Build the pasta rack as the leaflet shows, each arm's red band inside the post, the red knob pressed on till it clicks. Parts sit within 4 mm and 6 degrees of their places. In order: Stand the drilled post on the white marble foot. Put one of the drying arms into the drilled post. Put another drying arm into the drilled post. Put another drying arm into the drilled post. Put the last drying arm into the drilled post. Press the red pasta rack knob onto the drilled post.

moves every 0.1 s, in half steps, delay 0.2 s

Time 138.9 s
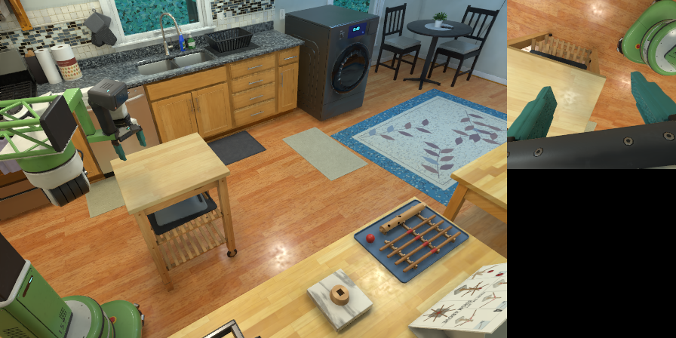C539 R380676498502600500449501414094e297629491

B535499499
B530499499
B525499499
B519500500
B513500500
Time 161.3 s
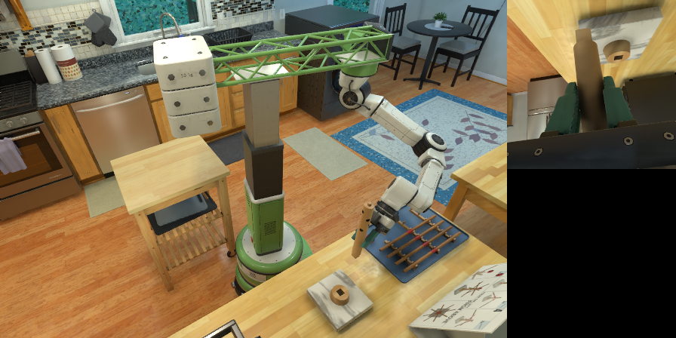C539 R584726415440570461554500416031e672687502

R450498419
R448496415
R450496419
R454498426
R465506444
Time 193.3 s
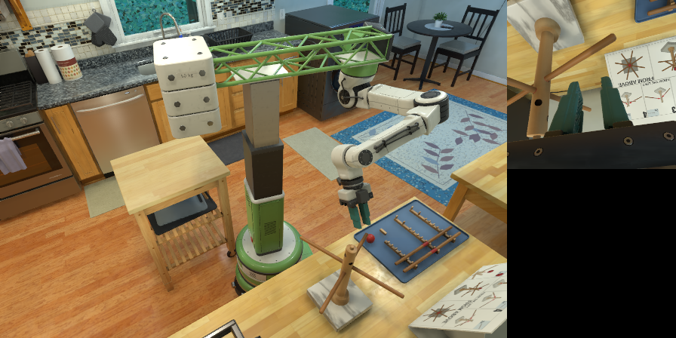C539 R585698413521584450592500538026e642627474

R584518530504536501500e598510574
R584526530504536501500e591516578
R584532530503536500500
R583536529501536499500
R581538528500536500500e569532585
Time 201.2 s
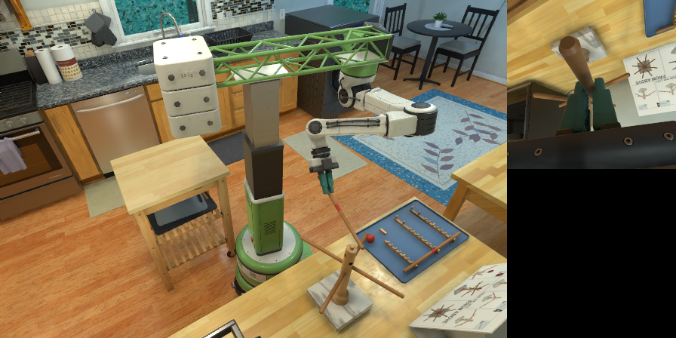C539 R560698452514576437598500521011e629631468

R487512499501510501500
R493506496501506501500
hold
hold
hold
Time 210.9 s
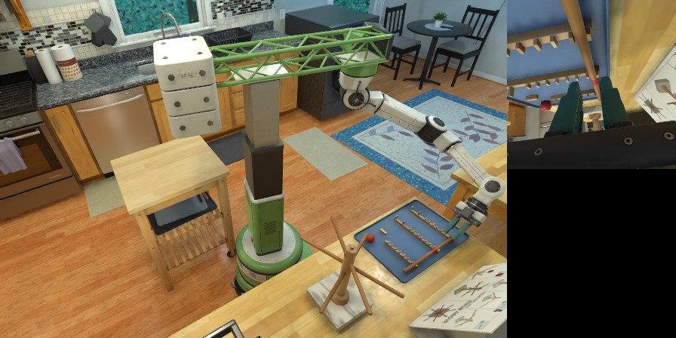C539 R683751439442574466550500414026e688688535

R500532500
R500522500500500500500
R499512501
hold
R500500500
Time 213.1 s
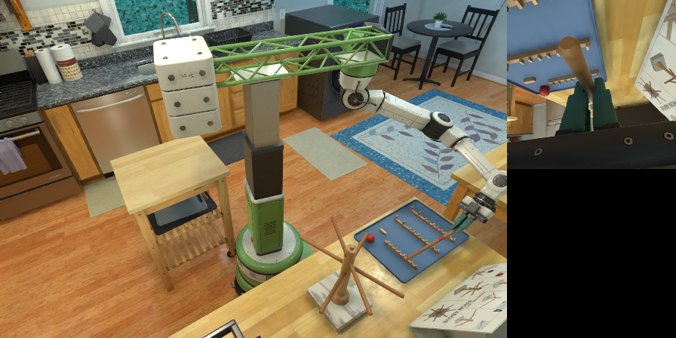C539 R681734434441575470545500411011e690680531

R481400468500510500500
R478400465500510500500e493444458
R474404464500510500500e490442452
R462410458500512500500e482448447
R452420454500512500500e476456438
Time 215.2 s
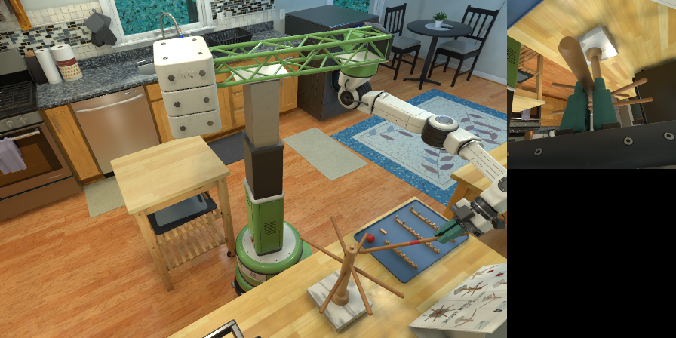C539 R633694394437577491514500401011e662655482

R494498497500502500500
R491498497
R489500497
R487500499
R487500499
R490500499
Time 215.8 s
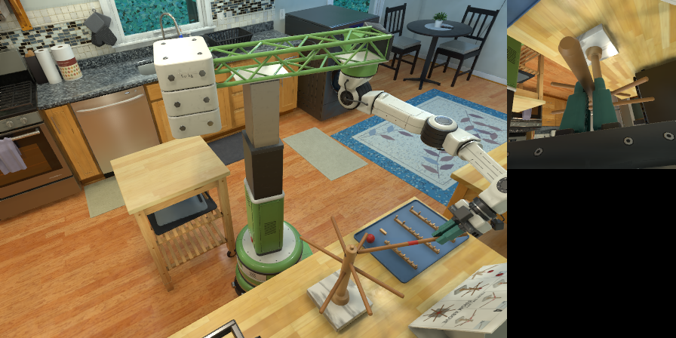C539 R632694394437577492513500401011e661655481

R490500499
R487498499
R487498499
R489500497
R490500499
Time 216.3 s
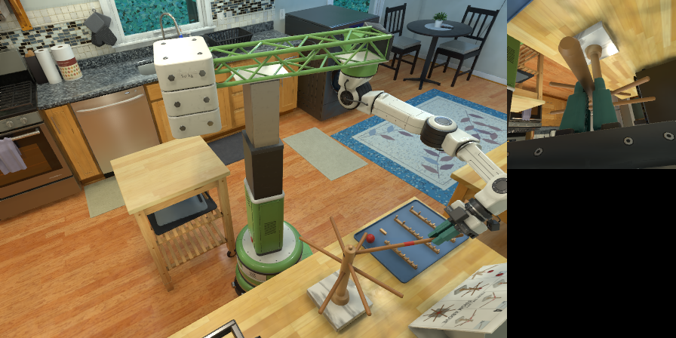C539 R629695394437577492513500401011e661655481

R490500499
R490498499
hold
hold
hold
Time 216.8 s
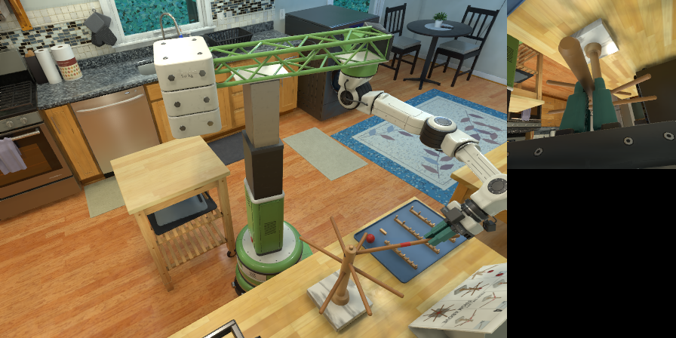C539 R626695393437577492513500401011e660655481

R490500499e501490501
R480500498e499494501
R466500495
R450502494
R440502493
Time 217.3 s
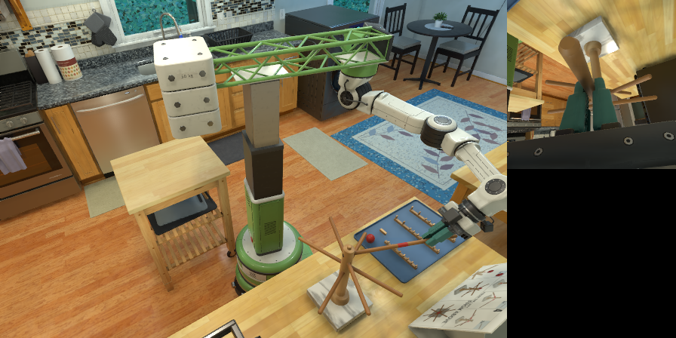C539 R623695393437577492513500401011e660655480

R439500492
R436500492
R436502492e480500486
R436502492e478498488
R439500492e477496486
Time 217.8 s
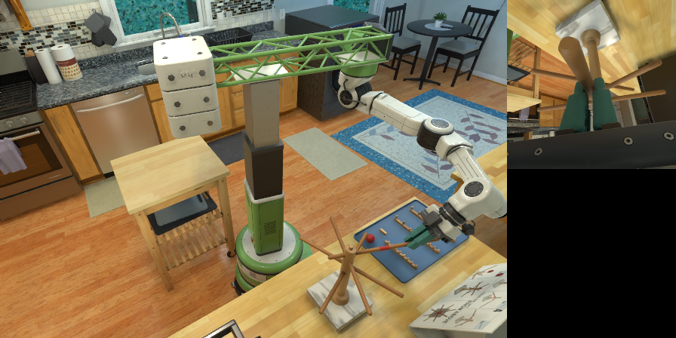C539 R606695391437577492513500401011e655655477

R438500493
R440502493
R449502493
R459500494
R472500495
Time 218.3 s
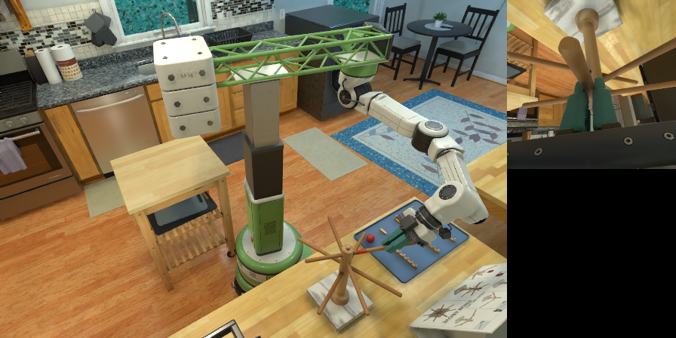C539 R591696389437577492513500401011e649655474

R483500498
R493500499
R499502501499500501500
hold
R501502501500500503500
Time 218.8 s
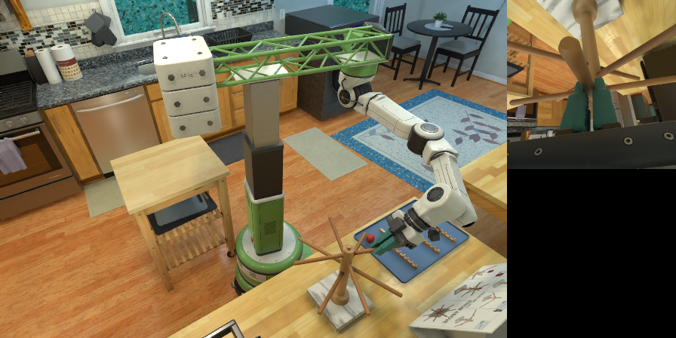C539 R584696387437577492513500401011e645656472

R500502500
R500504500
hold
R500504500500500500515
R500504500500500500500
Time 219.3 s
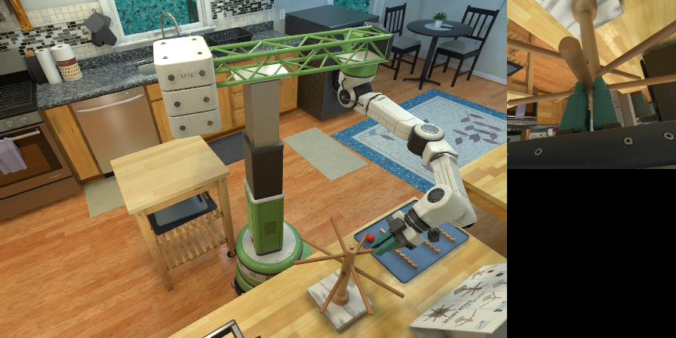C539 R585697388435576491513500401011e646657472

hold
hold
hold
hold
hold
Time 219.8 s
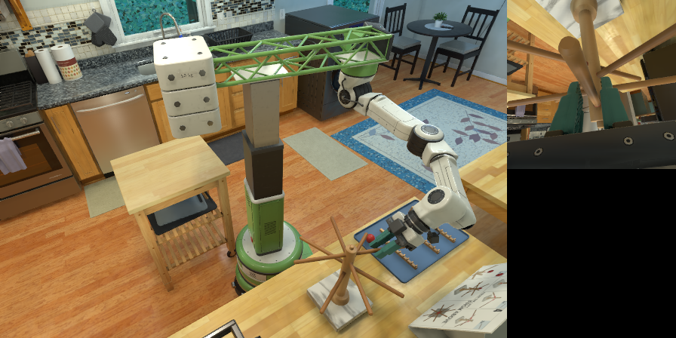C539 R585698388435575491513500401026e646658472

hold
R506488503
R514474508500498500500
R530458523500496500500e546470524
R545450543500494500500
R557456559500490500500
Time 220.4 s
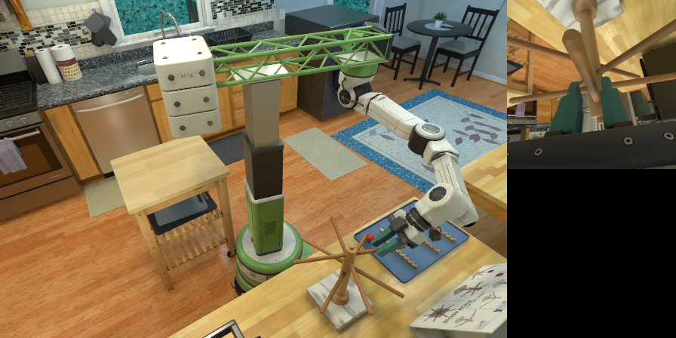C539 R587694389435575491514500401026e651654474

R560470571501486499500
R560486579501486499500e592486580
R556504584500486500530
R549530579500486500500
R540552574501486499500e560520576
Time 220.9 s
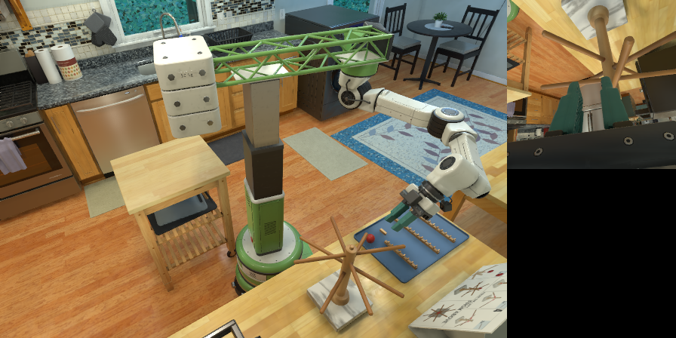C539 R600686404437576484524500403026e671650489

R531568569503488500500e548524571
R527574564503488500500
R523580560501488499500
R520580558500490500500e528536563
R520582558500490500500
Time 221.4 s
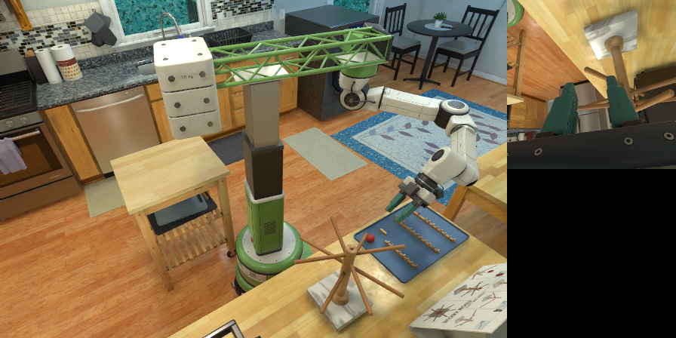C539 R611700424440577477537500407043e687655510

R520582558501490499500
R520584558501490499500e517538560
R520584555501490499500e513534556
R520582555501490499500e510534556
R517580552501490499500e506536552
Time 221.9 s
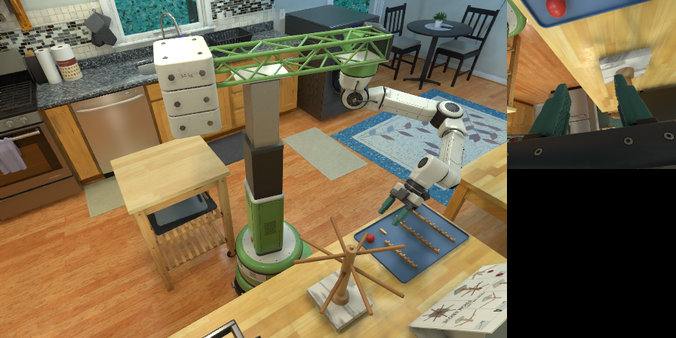C539 R616723440443577471546500411056e693666527

R512570545501490499500e502532544
R508558535500492500500e501526537
R503540520e499516518
R499526507501498499500e497512503
R499512501
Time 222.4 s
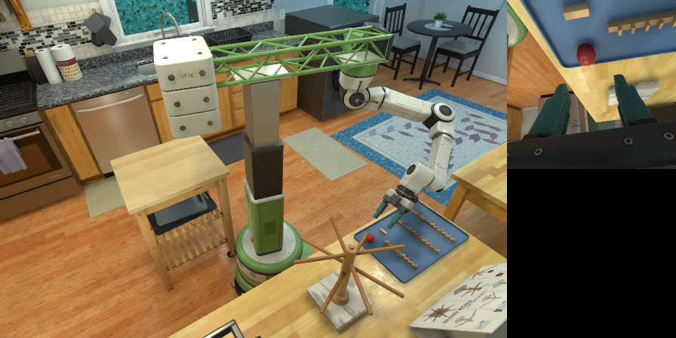C539 R620743452447577466554500416056e694675540

hold
R500500500
hold
R499500499
R494508497
R487516493
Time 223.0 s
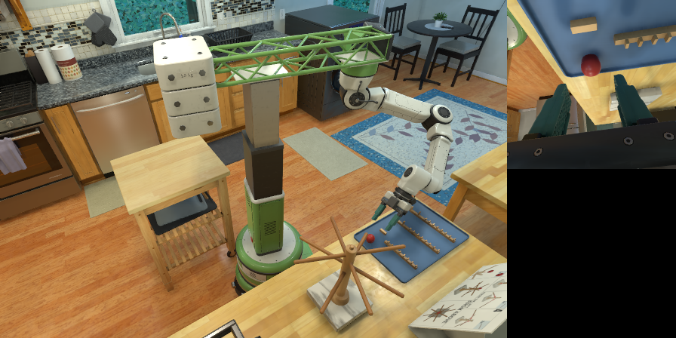C539 R620746453447578466555500416056e694677540

R477528486
R471538481
R474538484e485522469
R477530486e488516475
R481528488e487516476
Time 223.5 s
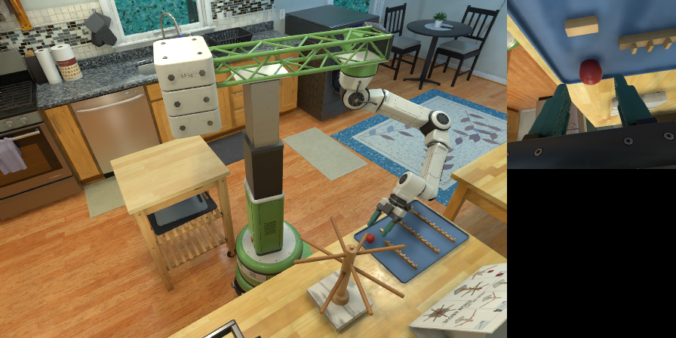C539 R614754450447578466555501416056e690682534

R481526488
R484522490
R490514493
R496506496
hold
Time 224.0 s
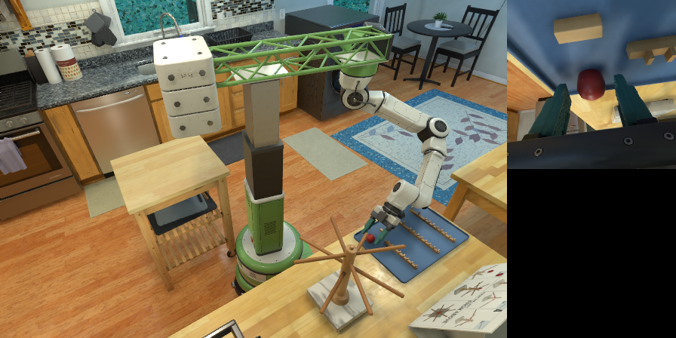C539 R610760447447578466555500416056e688686529

hold
R500500500500500500460
R500500500500500500460
R500500500500500500460
hold
R500500500500500500460
R500500500500500500460
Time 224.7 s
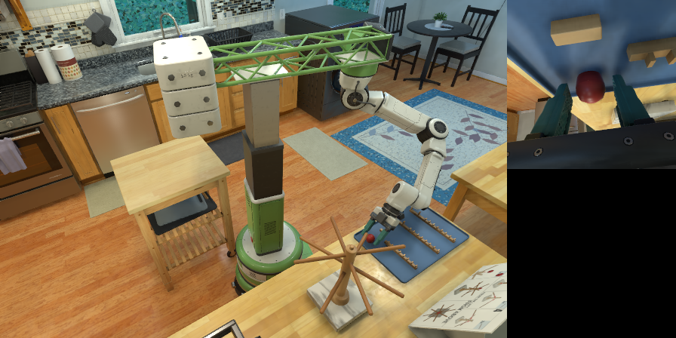C539 R610761447447578466555500416043e687687529

R499498501500500500466
hold
R500500500
hold
hold
hold
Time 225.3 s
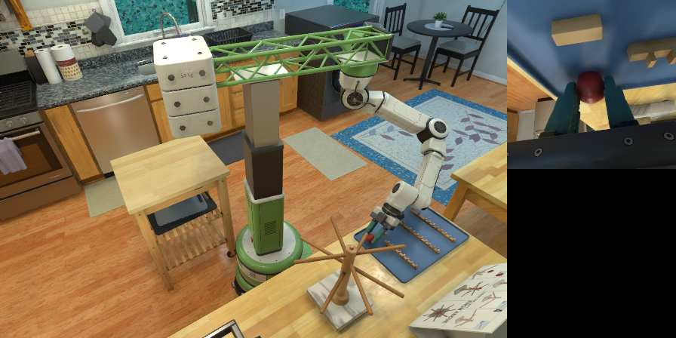C539 R610761447447578466555500416033e687687529

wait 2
R499484499
R497464497
R496434493500498500500e514454488
R493412487500494500500e516434480
R485398481500492500500e514428474
R481396476500492500500e509426470
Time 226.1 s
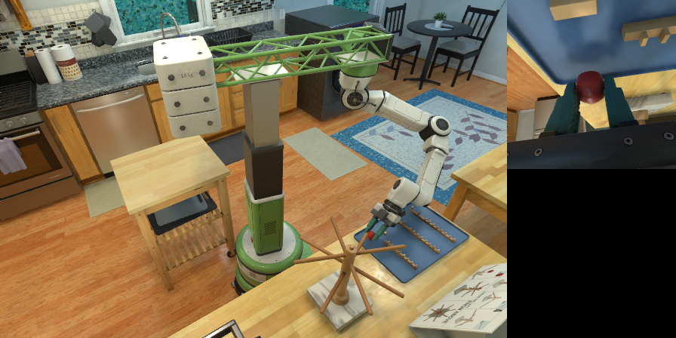C539 R609753446448578465555500417033e689682528

R481394474500492500500e503426467
R481394474500490500500e498428468
R481396471500490500500e496432472
R478396471500490500500e494432472
R477396469500490503500
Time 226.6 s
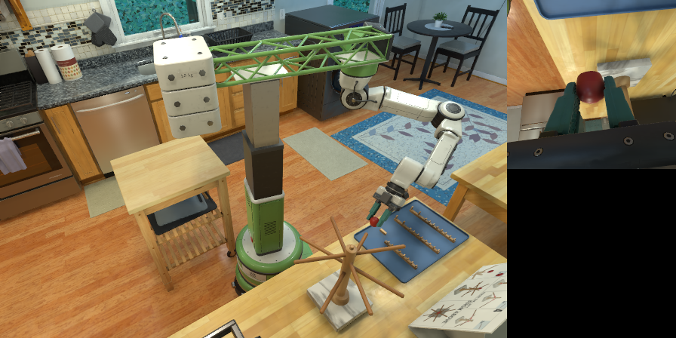C539 R605725440451578461562500422033e691661520

R477398467500490500500e484428468
R474402461500490500500e475420462
R466408454500488500500
R460418443499488501500
R453428433499488501500
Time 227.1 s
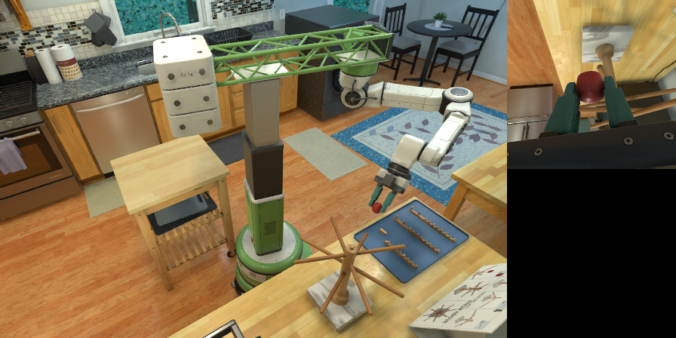C539 R598695430455578456570500429033e685638508

R444446425500488500500e439458431
R440458418500486500500e430462428
R438472414499486499500e426476430
R437484412499488499500e418486430
R437492412499488501500e416496434
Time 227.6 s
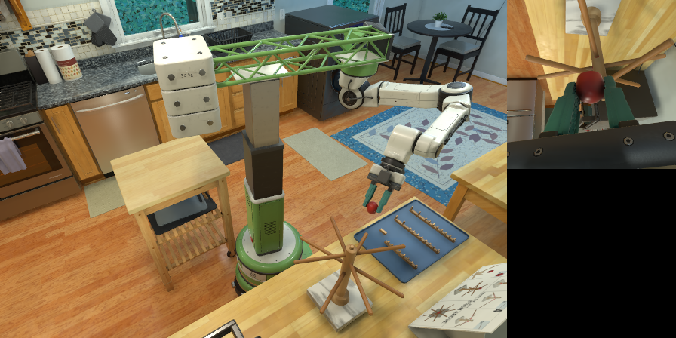C539 R585680412460578452577501437033e672630494

R438498414499490501500e415504438
R446504424499490499500e422512448
R456510439499492499500e434514459
R472516460499494499500
R487516476
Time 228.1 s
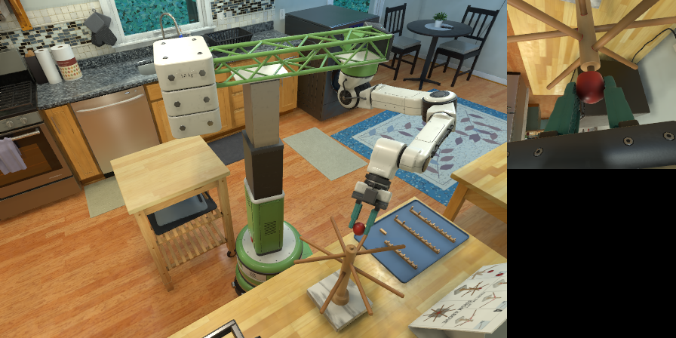C539 R567678388465578448584501445033e646630474

hold
R500504497
hold
hold
hold
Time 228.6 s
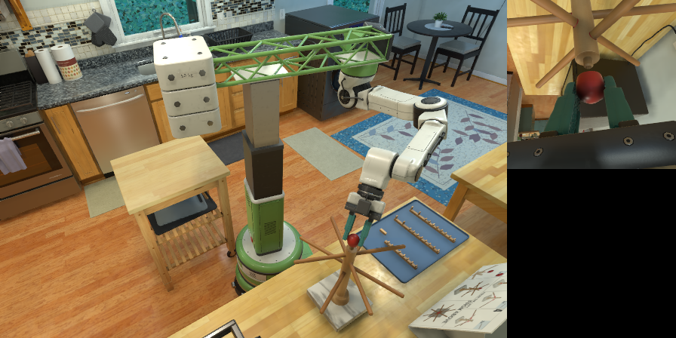C539 R564680383467578447585500447033e643632472

R501504501
R500510500500498500500
R500512500
R500510500
R500510500
R500510500
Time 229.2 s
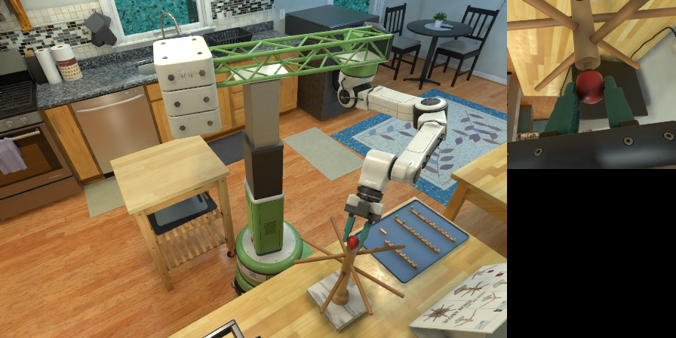C539 R565683383467578447585500448033e643633472

R500510500
R500510500
R500512500
R499512501
R499512501
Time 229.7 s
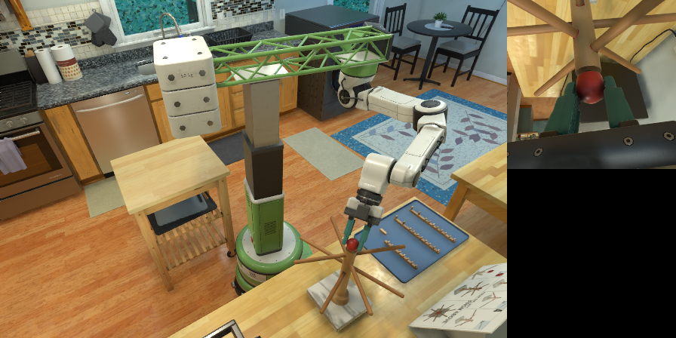C539 R565685383467578447585500448033e643634472

R501512501
R501514501
R500514500
R500500500500500500500
hold
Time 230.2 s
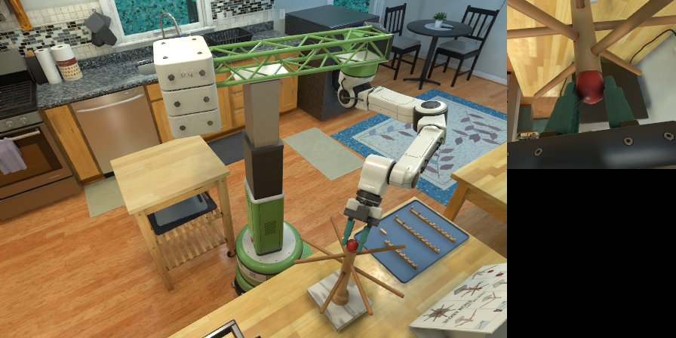C539 R565686383467577446585500448033e643635472

hold
hold
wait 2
R500496500503500500500
R500492500
hold
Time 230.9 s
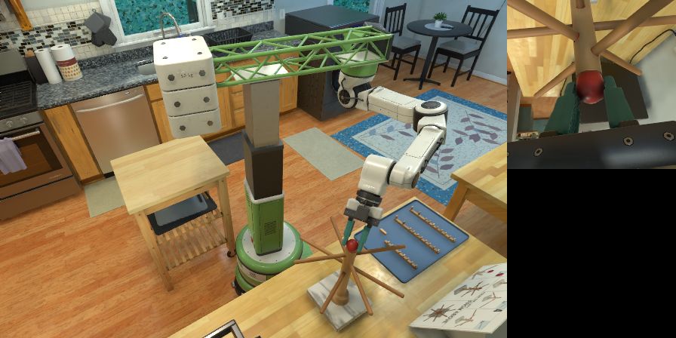C539 R565686383467578446585500448033e643635472

hold
hold
R499500501
R499504501500500500527
R499504501
hold
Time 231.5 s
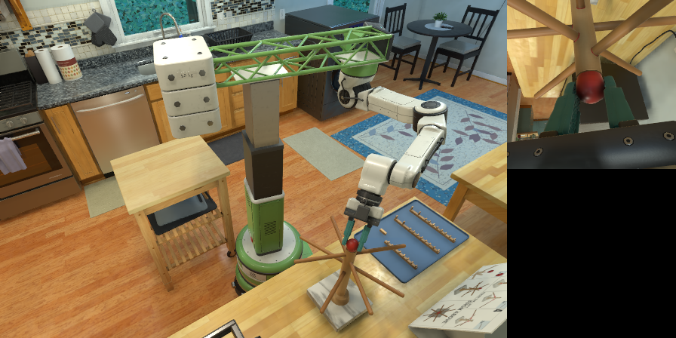C539 R565686383467578447585500448033e643635472

hold
hold
hold
hold
hold
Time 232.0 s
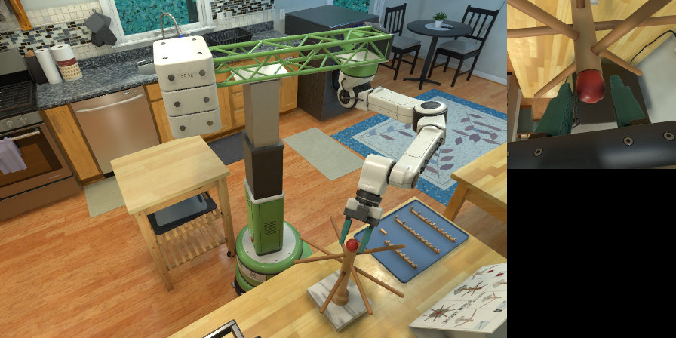C539 R564686383467578447585500448056e643635472

R500498500500500500534
R506490508
R512478520
R521460536
R530442550e546454536
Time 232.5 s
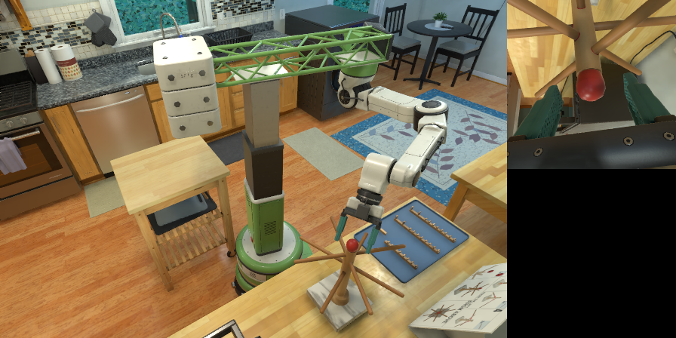C539 R566684385467578447585500448086e645634473

R537432560e551444545
R537432560e549450547
R534442552e542462543
R526452542
R518466531
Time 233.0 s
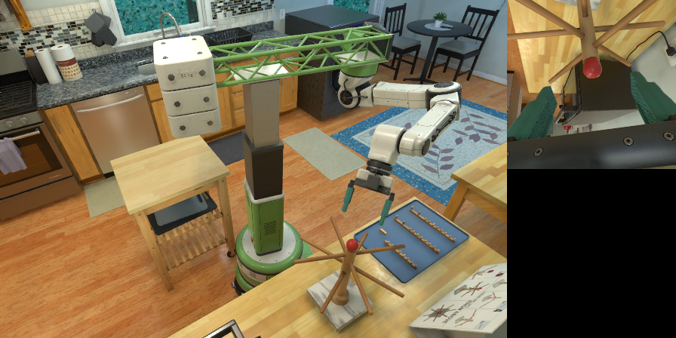C539 R574669399467578447585500448094e655623482

R510478518e516500512
hold
R501498501
hold
hold
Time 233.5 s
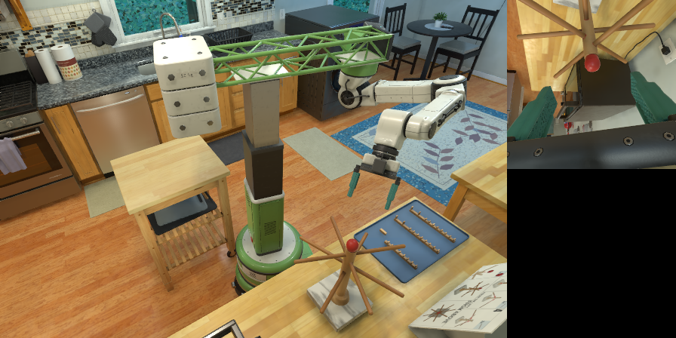C539 R578663404467578447585501448094e661620488

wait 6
R499500501
hold
R500500500
hold
hold
hold
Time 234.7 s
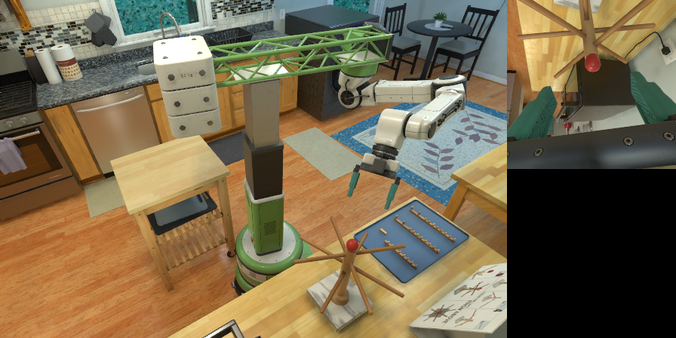C539 R578662404467578447585501448094e661620488

hold
hold
hold
hold
hold
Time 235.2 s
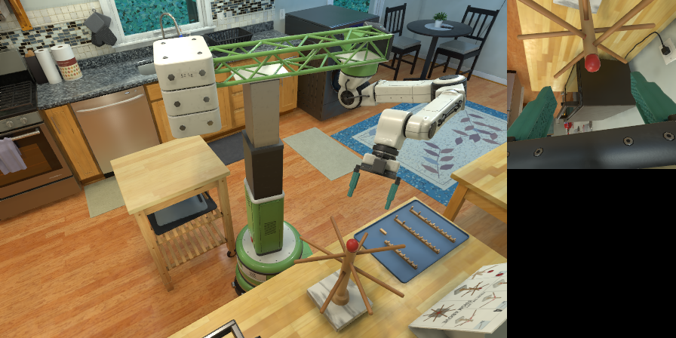C539 R578662404467578447585501448094e661620488

done
